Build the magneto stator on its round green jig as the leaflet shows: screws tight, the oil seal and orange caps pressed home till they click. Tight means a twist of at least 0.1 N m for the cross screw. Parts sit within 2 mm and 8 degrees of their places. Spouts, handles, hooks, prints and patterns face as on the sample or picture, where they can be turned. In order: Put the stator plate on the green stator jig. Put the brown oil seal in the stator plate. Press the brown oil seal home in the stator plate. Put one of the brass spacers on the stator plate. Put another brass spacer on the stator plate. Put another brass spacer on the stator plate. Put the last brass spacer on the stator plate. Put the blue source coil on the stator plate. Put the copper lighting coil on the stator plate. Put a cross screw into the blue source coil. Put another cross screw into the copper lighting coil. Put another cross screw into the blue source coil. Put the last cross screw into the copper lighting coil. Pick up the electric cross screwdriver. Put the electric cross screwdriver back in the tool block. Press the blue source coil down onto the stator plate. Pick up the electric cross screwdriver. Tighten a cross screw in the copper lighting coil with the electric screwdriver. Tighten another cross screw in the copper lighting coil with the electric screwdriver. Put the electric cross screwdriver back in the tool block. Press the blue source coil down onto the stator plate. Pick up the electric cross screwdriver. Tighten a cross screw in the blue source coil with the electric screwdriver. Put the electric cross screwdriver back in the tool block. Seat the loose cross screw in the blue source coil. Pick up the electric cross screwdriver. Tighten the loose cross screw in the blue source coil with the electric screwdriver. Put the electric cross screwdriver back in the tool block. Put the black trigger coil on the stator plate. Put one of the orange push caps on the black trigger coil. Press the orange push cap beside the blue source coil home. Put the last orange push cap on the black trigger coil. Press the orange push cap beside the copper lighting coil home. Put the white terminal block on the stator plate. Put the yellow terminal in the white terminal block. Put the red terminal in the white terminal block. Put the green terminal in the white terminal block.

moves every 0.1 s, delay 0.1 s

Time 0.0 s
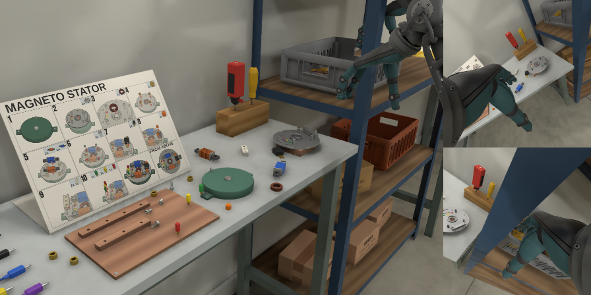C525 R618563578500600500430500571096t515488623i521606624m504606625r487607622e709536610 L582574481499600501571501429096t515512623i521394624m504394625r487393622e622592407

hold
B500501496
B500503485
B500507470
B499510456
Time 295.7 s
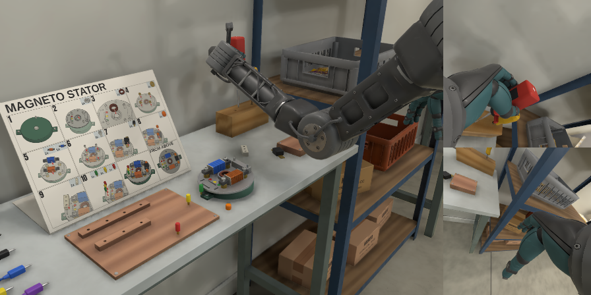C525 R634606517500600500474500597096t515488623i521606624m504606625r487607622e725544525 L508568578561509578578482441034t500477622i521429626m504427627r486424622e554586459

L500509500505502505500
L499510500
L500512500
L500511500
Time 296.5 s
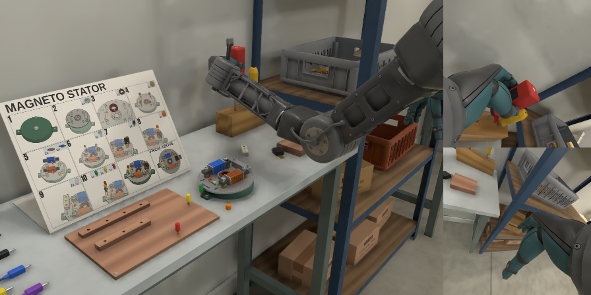C525 R634606517500600500474500597096t515488623i521606624m504606625r487607622e725544525 L507575577562508578578489438034t500477622i521429626m504427627r486424622e555587458

L500507500
L500515500
L500520500
L500519500
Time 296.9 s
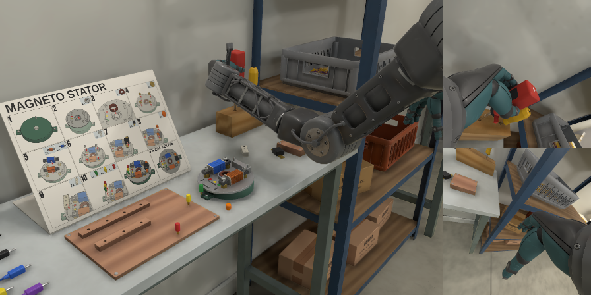C525 R634606517500600500474500597096t515488623i521606624m504606625r487607622e725544525 L508581577563509578578489438034t500477622i521429626m504427627r486424622e556588457

L500517500
L500514500
L500509500
L500505501
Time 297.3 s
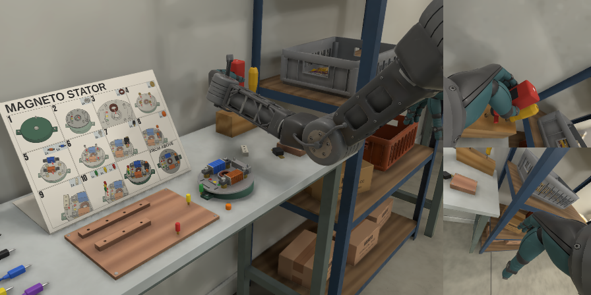C525 R634606517500600500474500597096t515488623i521606624m504606625r487607622e725544525 L508587577562508578578489438034t500477622i521429626m504427627r486424622e556589457

hold
Lt515456481r501506499
L500500500
hold
Lt511465489i500520494m500511497r500505499
Lt504487498i500507499m500504499r500502500
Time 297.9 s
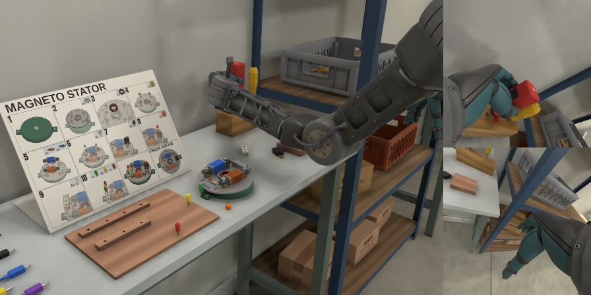C525 R634606517500600500474500597096t515488623i521606624m504606625r487607622e725544525 L508587577562508578578489438035t500478622i522429626m504427627r487424622e556589457

Lt500501500i499499500m500499500r500499500
Lt500503500i499497500m500497500r500496500
Lt500504500i499495500m500495500r500494500
Lt508514501i500485499m500486499r500486499
Lt512511502i500489499m500490499r500492499
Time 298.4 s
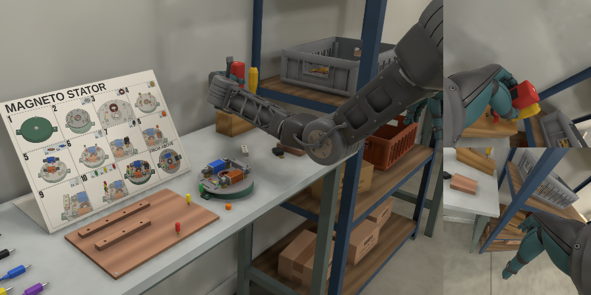C525 R634606517500600500474500597096t515488623i521606624m504606625r487607622e725544525 L508587577562508578578489438043t500482622i521425626m504422627r487419622e556589457

Lt511506502i500494500m500496499r501499499
Lt507500501
Lt504498501i500501500
Lt503499500
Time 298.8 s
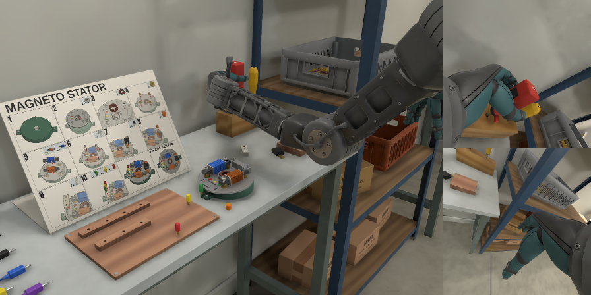C525 R634606517500600500474500597096t515488623i521606624m504606625r487607622e725544525 L508587577562508578578489438060t513491624i521416626m504416626r488415621e556589457

Lm500501500
L498500498
L492500491
L486499483
L485491482
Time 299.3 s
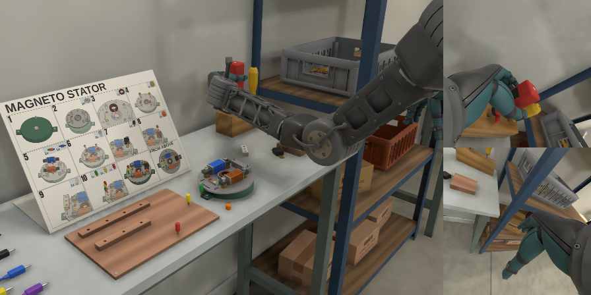C525 R634606517500600500474500597096t515488623i521606624m504606625r487607622e725544525 L505587575562508578578489438059t515490624i521416625m504416626r488416621e555589455

L488483483498501501500
L493482478494501505500
L496487470490502509500
L497494465487502511500
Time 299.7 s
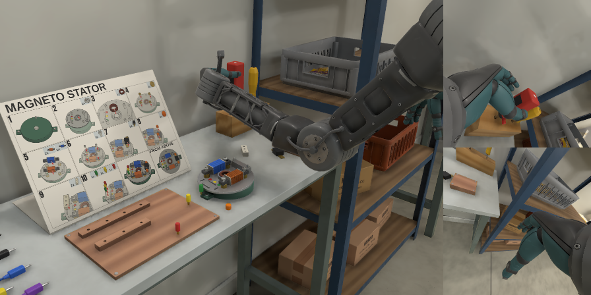C525 R634606517500600500474500597096t515488623i521606624m504606625r487607622e725544525 L501581566562516576578490438059t515490624i521416625m504416626r488416621e551591448

L497496465486502512500
L498497466487503512500e487502475
L498497465487503512500
L498498465487503512500
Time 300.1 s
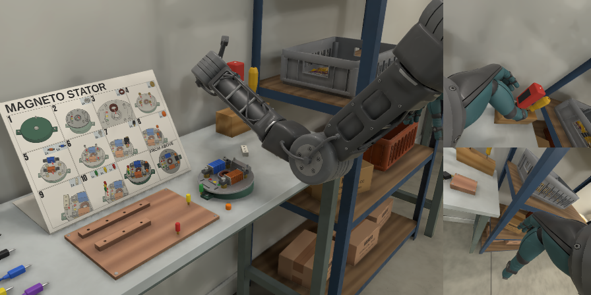C525 R634606517500600500474500597096t515488623i521606624m504606625r487607622e725544525 L500581551560541569578491437059t515490624i521416625m504416626r488416621e545592436

L497498465486502512500
L497498466486502512500
L498497466487503512500
L499498466487503513500
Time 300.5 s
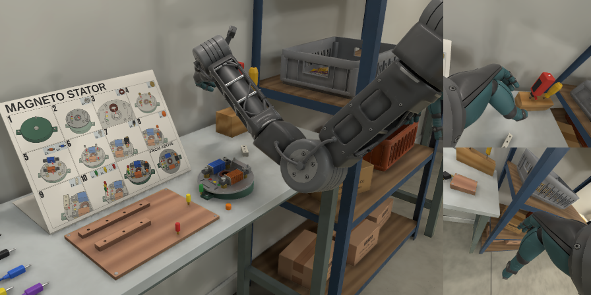C525 R634606517500600500474500597096t515488623i521606624m504606625r487607622e725544525 L499580535552564556577493437059t515490624i521416625m504416626r488416621e539590425

L499498466487503513500
L498498466487502513500
L498498466487502513500
L499498466488502513500
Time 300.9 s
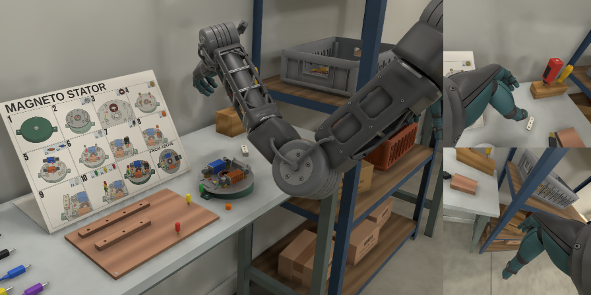C525 R634606517500600500474500597096t515488623i521606624m504606625r487607622e725544525 L498580522541581543576495436059t515490624i521416625m504416626r488416621e535587417

L499499466488503513500
L499502466487503513500
L499506467487502512500
L500513468488502512500
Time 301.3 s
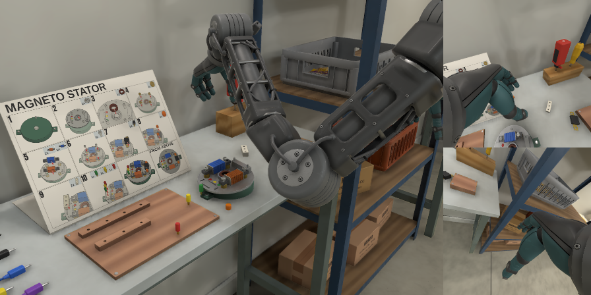C525 R634606517500600500474500597096t515488623i521606624m504606625r487607622e725544525 L497581505522595523575499434059t515490624i521416625m504416626r488416621e531583404

L500520470489502511500
L500527477491502509500
L500531485494501506500
L501532492497501503500
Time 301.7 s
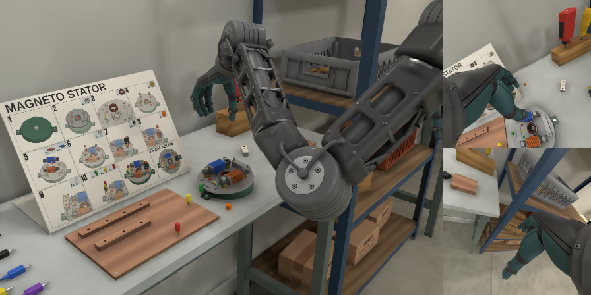C525 R634606517500600500474500597096t515488623i521606624m504606625r487607622e725544525 L496590493508599509573500432059t515490624i521416625m504416626r488416621e535584394

L501530496
L500527499
L500523500
L500514500
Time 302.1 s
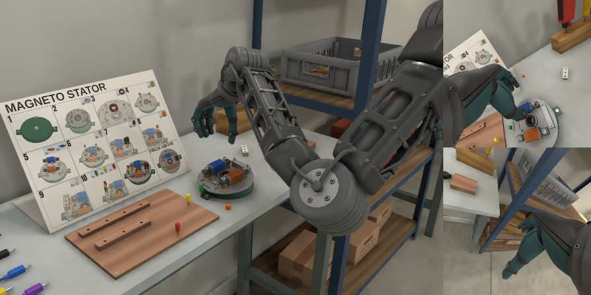C525 R634606517500600500474500597096t515488623i521606624m504606625r487607622e725544525 L496603492506600507573500431059t515490624i521416625m504416626r488416621e540587391

L500505500
hold
hold
L501500501
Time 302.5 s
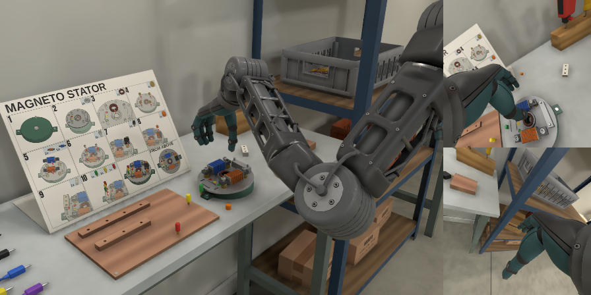C525 R634606517500600500474500597096t515488623i521606624m504606625r487607622e725544525 L496605492506600507573500431059t515490624i521416625m504416626r488416621e540587391

L502500502 B500500501
L502500504 B500500503
L502499506500501501500 B500501505
L503499507 B500501506
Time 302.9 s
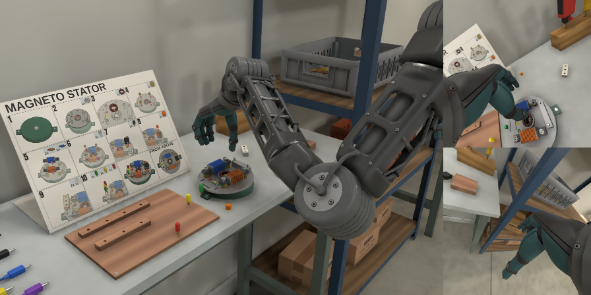C525 R633606517500600500474500596096t515488623i521606624m504606625r487607622e724544526 L496605492506600507573500432059t515490624i521416625m504416626r488416621e540587391

L504499509500502500500 B499501507
L506501511 B499501509
L507501513500502500500 B499502511
L507499515500503500500 B499502512
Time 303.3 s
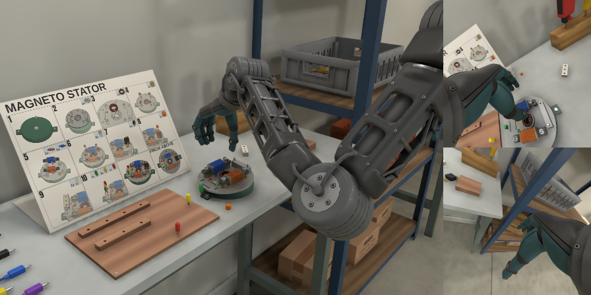C525 R630606516500600500471500596096t515488623i521606624m504606625r487607622e721544527 L496605492506600507573501432059t515490624i521416625m504416626r488416621e539587390

L508499516500503500500 B499502513
L509500517500503500500 B499502515
L510500519500503500500 B499502516
L511500520500503500500 B499502517
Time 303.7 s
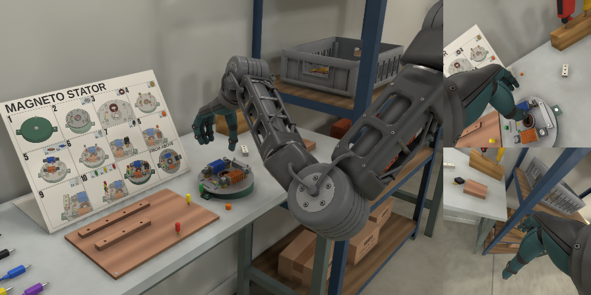C525 R625606514500600500467500594096t515488623i521606624m504606625r487607622e715544529 L496605492506600507573500431059t515490624i521416625m504416626r488416621e537587390

L511500521500504500500 B499502518
L512500523500504500500 B498503519
L513499524500504500500 B498503520
L513500524500504500500 B499503521
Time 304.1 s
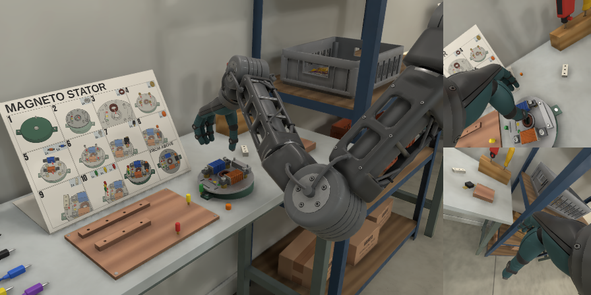C525 R619606512500600500462500592096t515488623i521606624m504606625r487607622e708544532 L496605492506600506573500432059t515490624i521416625m504416626r488416621e536587390

L514500526501505500500 B499503522
L515500528501505500500 B498504523
L516500526500505500500e495499520 B498504524
L515499527500505500500 B499504524
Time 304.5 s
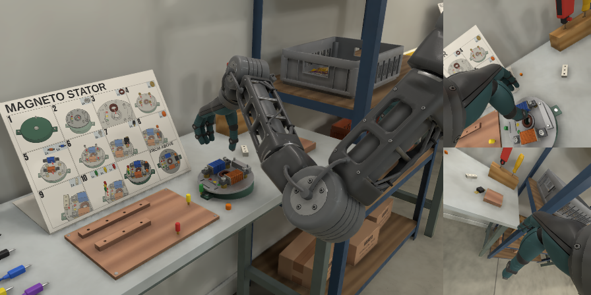C525 R612606508500600500456500590096t515488623i521606624m504606625r487607622e699544534 L496605492506600507573500431059t515490624i521416625m504416626r488416621e535588390

L515499528500505500500 B499503524
L516500530500505500500 B499503524
L517500528500505500500 B499504525
L516500529500505500500 B499504525
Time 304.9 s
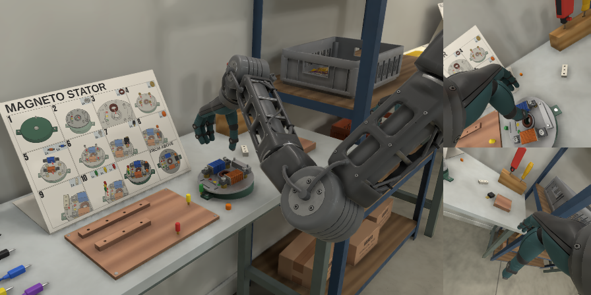C525 R605606504500600500449500586096t515488623i521606624m504606625r487607622e690544537 L496605492506600506573500431059t515490624i521416625m504416626r488416621e535588390

L516499529501505500500 B498504525
L517500529501505500500 B499504525
L518500528500505500500 B499504525
L515499528500505500500 B499504525
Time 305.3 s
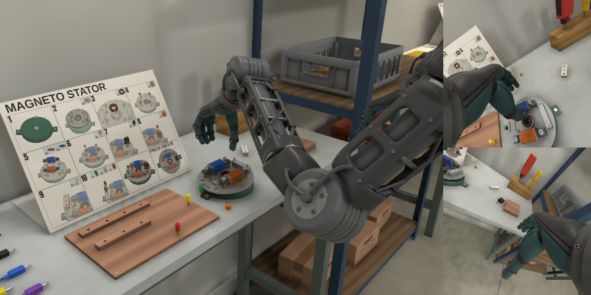C525 R597606500500600500443500582096t515488623i521606624m504606625r487607622e679544538 L496605492506600507573500431059t515490624i521416625m504416626r488416621e537589391

L516500527500505500500 B499504525
L516500527500504500500 B499504524
L516499527500504500500 B500504523
L515500526500505500500 B500504522
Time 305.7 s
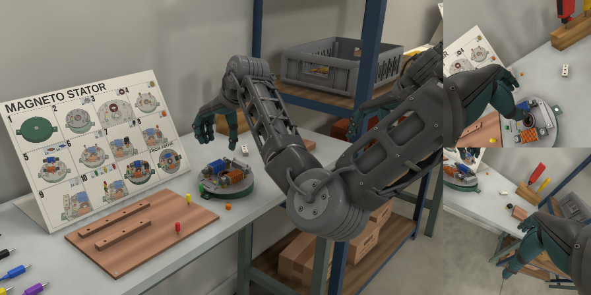C525 R590606495500600500437500578096t515488623i521606624m504606625r487607622e669544539 L496605492506600507573500432059t515490624i521416625m504416626r488416621e538589391

L514499525500505500500 B499503522
L515500523500504500500 B499503522
L514501523500504500500 B500503521
L512499523501504501500 B500503519
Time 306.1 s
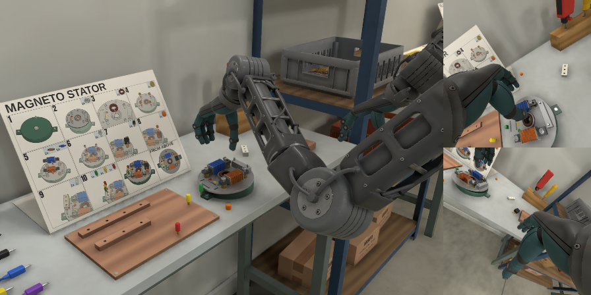C525 R584606490500600500432500573096t515488623i521606624m504606625r487607622e660544540 L496605492506600506573500432059t515490624i521416625m504416626r488416621e540588392

L512499521501504500500 B500503518
L512500518500503500500 B500503517
L511500518500503500500 B500503516
L509499517500503500500 B500503515
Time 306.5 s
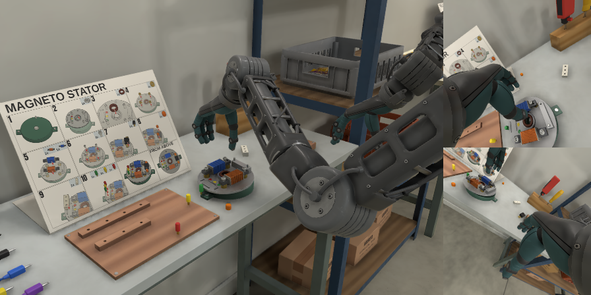C525 R579606486500600500428500570096t515488623i521606624m504606625r487607622e653544539 L496605492506600507573500432059t515490624i521416625m504416626r488416621e541588392

L509500515500503500500 B500502514
L508501513500502500500 B500502512
L508500512500502500500 B500502510
L506499510500502500500 B500501509
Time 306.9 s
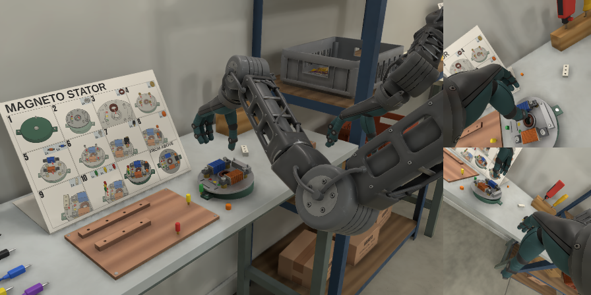C525 R576606483500600500426500567096t515488623i521606624m504606625r487607622e648544539 L496605492506600507573500432059t515490624i521416625m504416626r488416621e542587392

L505500508 B500501508
L504500507500501500500 B500501507
L503500506500501500500 B500501505
L501500503 B500500503
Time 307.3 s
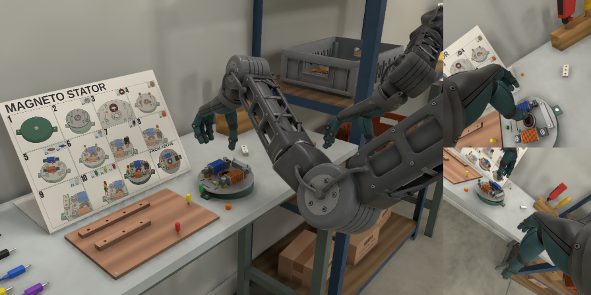C525 R574606481500600500425500566096t515488623i521606624m504606625r487607622e645544539 L496605491506600507573500432059t515490624i521416625m504416626r488416621e542587392

L501500502
hold
hold
hold
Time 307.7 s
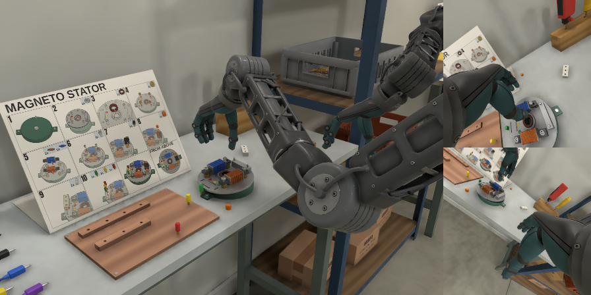C525 R574606481500600500424500566096t515488623i521606624m504606625r487607622e644544539 L496605492506600507573500432059t515490624i521416625m504416626r488416621e542587392

L500504499501501499500t500493500i500507500m500508500r500507500
L499507499501503499500t500488500i500512500m500512500r500512500
L499509498501504499500t500488500i500512500m500511500r500512500
L499509498502504498500t500495499i500503499m500502499r500506500
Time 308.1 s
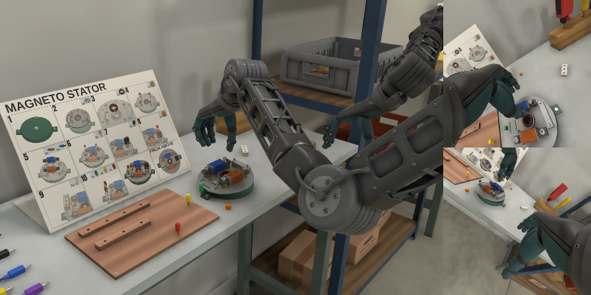C525 R574606481500600500424500565096t515488623i521606624m504606625r487607622e644544539 L496607491507599508571500429038t515480624i521427626m504427626r488426621e542587391

L500510499502503498500t502481496i499510498m500506498r500503500
L499509499501503498500t500498500i500503500m500502500
L499509499501504498500t501486497i500511498m501507499
L498508498502504499500t499507502i500497501m500499501
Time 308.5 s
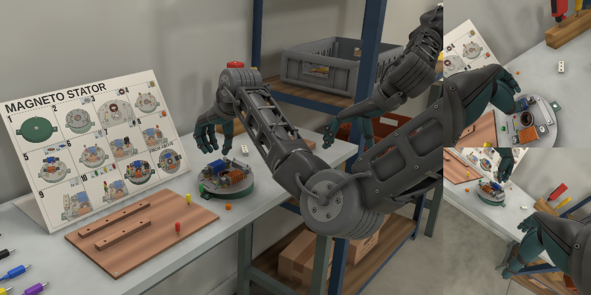C525 R574606481500600500424500566096t515488623i521606624m504606625r487607622e645544539 L495611491511599509567500426023t516470623i521434624m504431625r488429621e543588389

L499509498502503499500i500496501
L500508498501503499500t499509502
L500505499m500499500
L499502500
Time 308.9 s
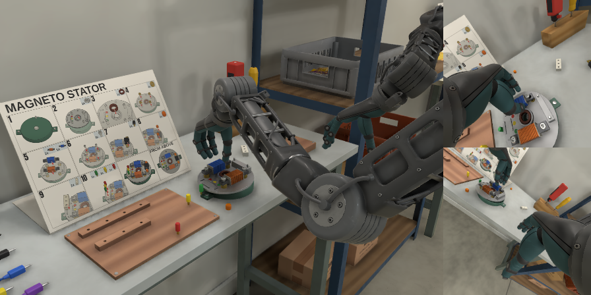C525 R574606481500600500424500566096t515488623i521606624m504606625r487607622e644544539 L495614490512599511564500423031t515476624i521430625m504430625r488429621e543589387

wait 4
L501500500
hold
L501501500500500499500
L500500500
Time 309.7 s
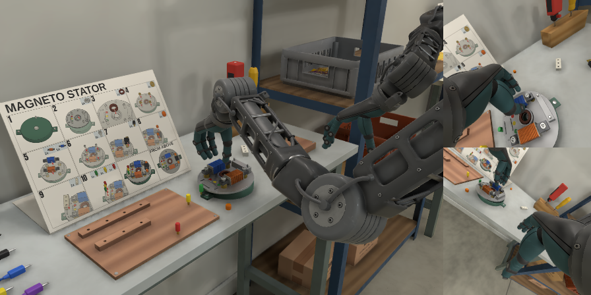C525 R574606481500600500424500566096t515488623i521606624m504606625r487607622e644544539 L495614490512599511564500423032t515476624i521430625m504430625r488429621e543589388

hold
hold
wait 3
L500505500
L499509499
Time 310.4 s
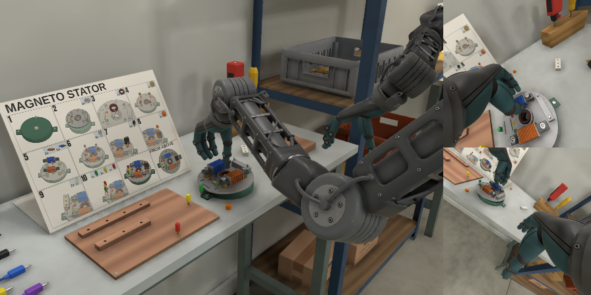C525 R574606481500600500424500565096t515488623i521606624m504606625r487607622e644544539 L495614491513599511564500423032t515476624i521430625m504430625r488429621e543589388

L500511499
L500509500
L500507501
L500505500
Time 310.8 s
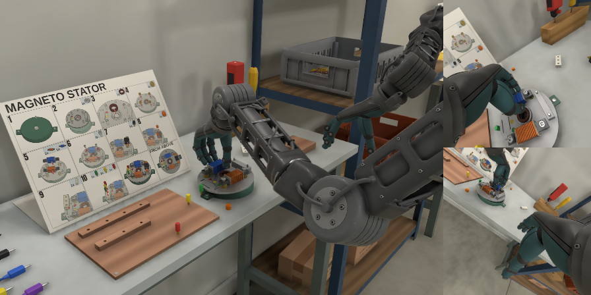C525 R574606481500600500424500566096t515488623i521606624m504606625r487607622e644544539 L495619490513599511564500423032t515476624i521430625m504430625r488429621e544589387

L500503500
hold
hold
hold
Lt500496500i500504500m500503500r500503500
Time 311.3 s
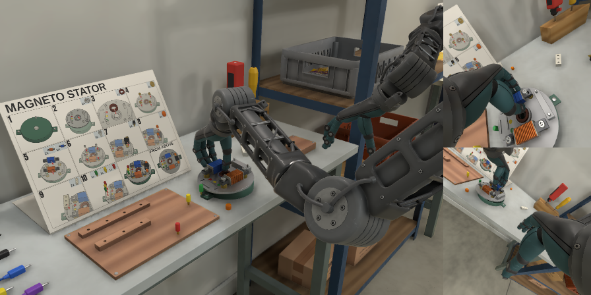C525 R574606481500600500424500565096t515488623i521606624m504606625r487607622e644544539 L495620490513599511564500423032t515477624i521430625m504430625r488429621e544590387

Lt500495500i500505500m500505500r500504500
Lt500494500i500505500m500505500r500504500
Lt500494500i500506500m500505500r500504500
Lt500495500i500501500m500505500r500504500
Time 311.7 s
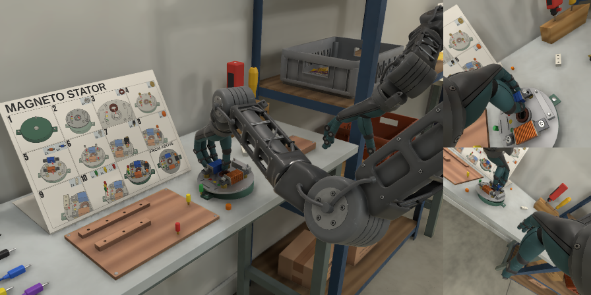C525 R574606481500600500424500566096t515488623i521606624m504606625r487607622e644544539 L495620490513599511564500423024t515474625i521435626m504434626r488434621e544589387

Lt500495498i500503499m500501499r500506500
Lt501489497i500506498m500502499
Lt502482494i500510496m500504497r500502499
Lt502481494i500511497m500505498r500503499
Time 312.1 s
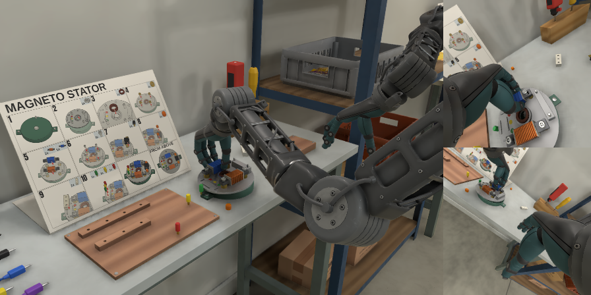C525 R574606481500600500424500565096t515488623i521606624m504606625r487607622e644544539 L495620490513599511564500423019t515470624i521436625m504436625r488436622e544590387

Lt502481494i499511497m500506498
Lr500503499
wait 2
L500500500500499500500
L501500500500497500500
L501500500500496500500
L501500501500495500500
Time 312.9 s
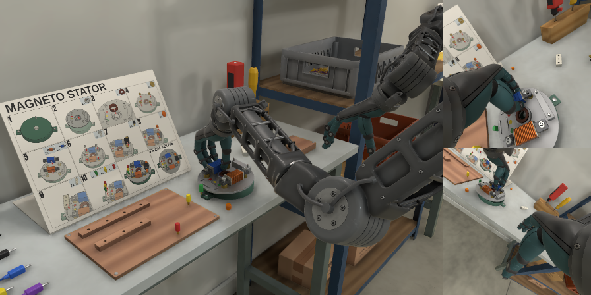C525 R574606481500600500424500565096t515488623i521606624m504606625r487607622e644544539 L495620491513599511566500425019t515471624i521437625m503436625r487436621e545590387

L501500501500494500500
L501500501500495500500
L501500501500496500500
L500499500500496501500
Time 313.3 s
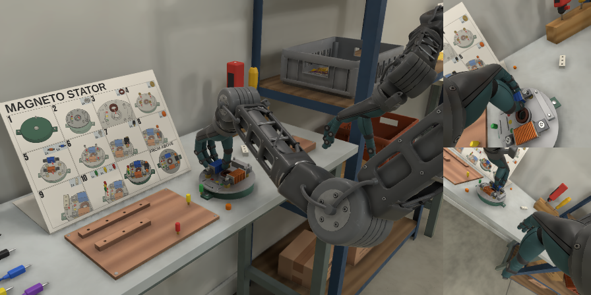C525 R574606481500600500424500566096t515488623i521606624m504606625r487607622e644544539 L496620491512599512571500429019t515471624i521437625m503436625r487437621e546591388

L500499500499497501500
L500500500498499502500
L500500501497500502500
L501500501497500502500
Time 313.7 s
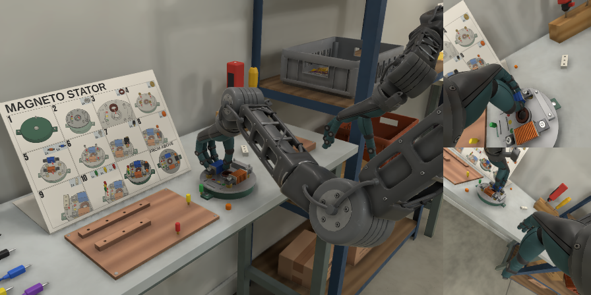C525 R574606481500600500424500566096t515488623i521606624m504606625r487607622e644544539 L496621491509599510573500432019t515471624i521437625m503436625r487437621e546591389

L501500501498500502500
L501500500498500502500
L500500500
L500500500t501482494m501505498
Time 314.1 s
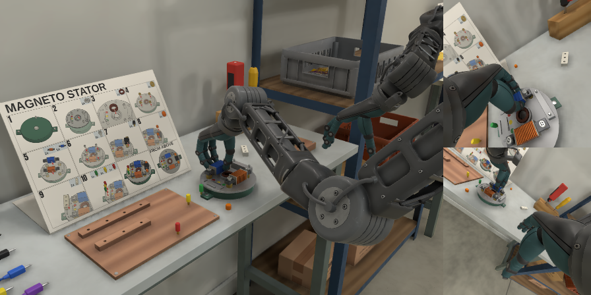C525 R574606481500600500424500565096t515488623i521606624m504606625r487607622e644544539 L496621491507600507573500432019t515470624i521437625m503436625r487436621e546591390

hold
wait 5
Ri501500500r500492501
Ri502500500m501500500r500462496
Ri502500500m502500500r502437471
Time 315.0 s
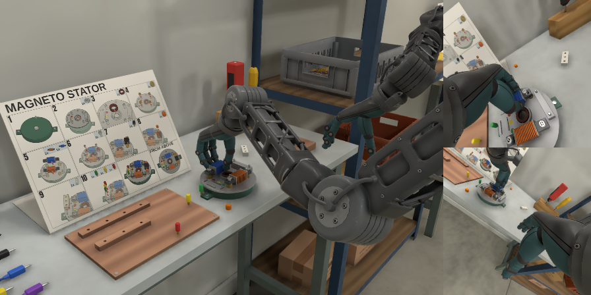C525 R574606481500600500424500565096t515488623i522605624m504606625r487601622e644544539 L496621491507600507573500432019t515470624i521437625m504436625r487437621e546591390

Rm502500500r502447450
Rr503473454
Rr501496473
hold
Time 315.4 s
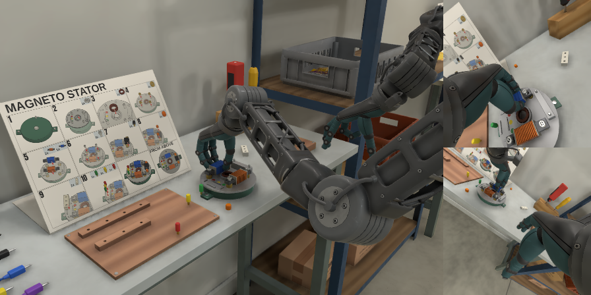C525 R574606481500600500424500566096t515488623i523606624m506606625r490539573e644544539 L496621491507600507573500432019t515470624i521437625m504436625r487437621e546591390

Rr500501496 Lt500482494r501504499
R496500502500497500500t500505501i500492501m500495500
R488500505500491500500
R481500507500485500500t500506501m500495500
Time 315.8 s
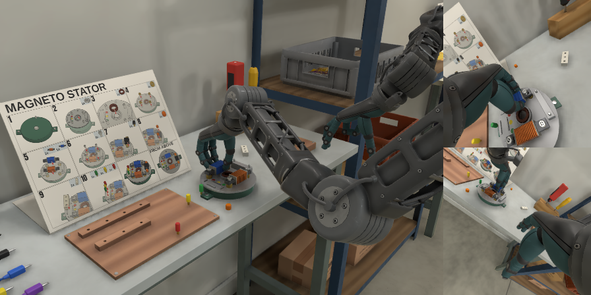C525 R572606482500600500422500563096t515491624i523600625m506604625r490540567e645543539 L496621491507600507573500432019t515470624i521437625m504436625r488437621e546591390

R477500508500482500500t500505500m500495500
R476499509500481500500t500509502i500496501r500500499
R476499510500481500500t500501500i501500500e504488504
R476500510499481501500t500499500e502489502
